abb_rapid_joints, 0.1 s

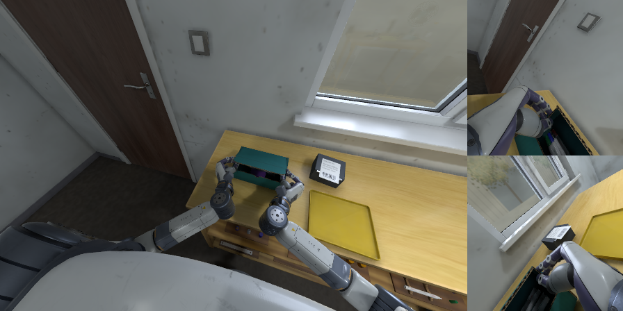R joints 19 22 -65 110 -51 -87 163, 530 -79 104, 91 32 -26, 33 -94 0, 0, tips 17 36 125, 26 50 126, 7 50 125, -10 43 56, -22 42 51. L joints 2 23 -42 114 -53 -65 154, 536 137 101, 89 -38 -26, -40 -92 0, 0, tips 15 -38 124, 24 -54 125, 6 -51 125, -10 -43 56, -22 -42 51. Torso joints 720. Base. Camera 124 23 629, 63 19 -75, 29 -96 0
T_ROB_R: MoveAbsJ [18.8,22.1,-64.6,109.6,-51.2,-87.2,163.0], vmax, fine, tool0;
T_ROB_R: g_MoveTo 0.0;
T_ROB_R: Set_thumb [16.6,35.8,124.6];
T_ROB_R: Set_index [25.8,49.9,125.6];
T_ROB_R: Set_middle [6.9,49.9,124.6];
T_ROB_R: Set_ring [-9.9,43.1,55.9];
T_ROB_R: Set_little [-22.0,42.1,50.8];
T_ROB_L: MoveAbsJ [2.4,23.2,-42.3,114.3,-53.0,-65.3,154.2], vmax, fine, tool0;
T_ROB_L: g_MoveTo 0.0;
T_ROB_L: Set_thumb [15.4,-37.7,124.1];
T_ROB_L: Set_index [24.0,-53.6,124.9];
T_ROB_L: Set_middle [5.9,-51.5,124.7];
T_ROB_L: Set_ring [-10.2,-42.8,55.7];
T_ROB_L: Set_little [-21.9,-41.7,50.7];
Set_torso [720.0];
Set_base [0.0,0.0,0.0];

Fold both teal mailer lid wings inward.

T_ROB_R: MoveAbsJ [16.6,21.4,-63.8,107.4,-53.3,-84.5,164.5], vmax, fine, tool0;
T_ROB_R: g_MoveTo 0.4;
T_ROB_R: Set_thumb [16.3,54.2,118.2];
T_ROB_R: Set_index [20.7,39.4,121.4];
T_ROB_R: Set_middle [5.9,44.3,121.6];
T_ROB_R: Set_ring [-10.2,42.5,55.7];
T_ROB_R: Set_little [-21.5,41.7,51.1];
T_ROB_L: MoveAbsJ [1.9,23.1,-42.9,112.5,-54.0,-63.9,155.9], vmax, fine, tool0;
T_ROB_L: Set_thumb [16.3,-51.3,119.1];
T_ROB_L: Set_index [21.9,-45.0,121.5];
T_ROB_L: Set_middle [5.2,-45.1,121.1];
T_ROB_L: Set_ring [-10.6,-42.2,56.1];
T_ROB_L: Set_little [-21.4,-41.3,51.6];
Set_torso [720.9];
